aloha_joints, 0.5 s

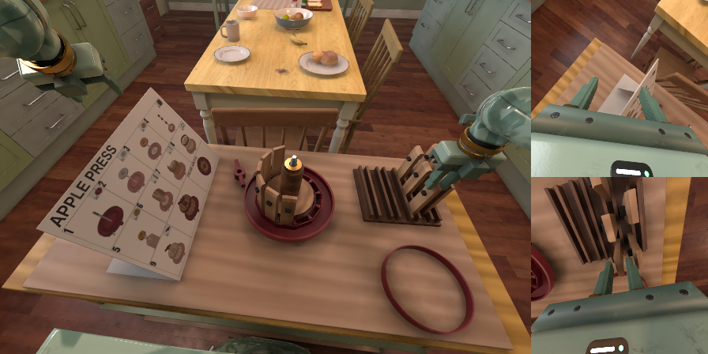R joints 70 54 -62 86 111 -114 62, 532 -373 160, 0 0 -100, 4 -100 0, 23. L joints 95 70 -74 109 94 -103 94, 557 424 334, 52 24 -82, 43 -90 1, 72. Torso joints 288. Base. Head 7 52. Camera 161 9 597, 62 7 -78, 12 -99 0
[1.654, 1.229, -1.286, 1.900, 1.634, -1.794, 1.641, 0.66, 1.230, 0.949, -1.073, 1.504, 1.939, -1.985, 1.087, 0.20, 0.288, 0.000, 0.000, 0.000, 0.118, 0.902]

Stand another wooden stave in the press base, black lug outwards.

[1.654, 1.229, -1.286, 1.900, 1.634, -1.793, 1.641, 0.66, 1.194, 0.938, -1.071, 1.488, 1.889, -1.939, 1.053, 0.20, 0.288, 0.000, 0.000, 0.000, 0.118, 0.902]
